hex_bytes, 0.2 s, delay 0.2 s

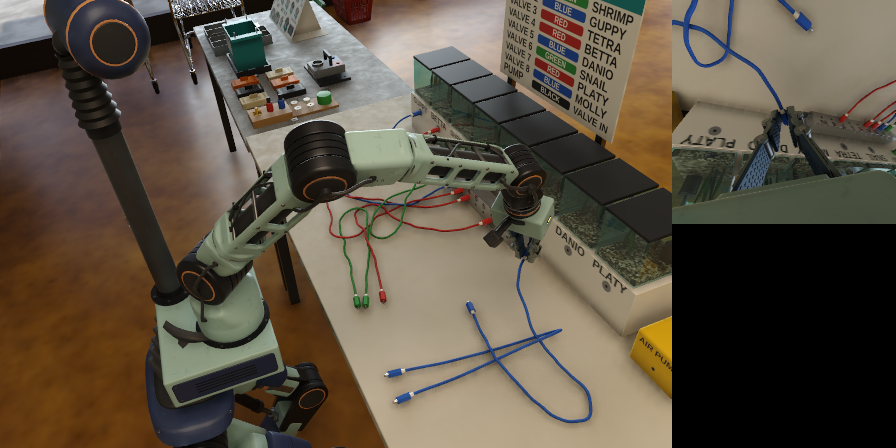R 308 798 838, 22 93 29, -80 0 60, 13. Base. Camera 929, -7 63 77, 99 10 0

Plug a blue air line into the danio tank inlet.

7267D58E99147E6AB4FFF800800800
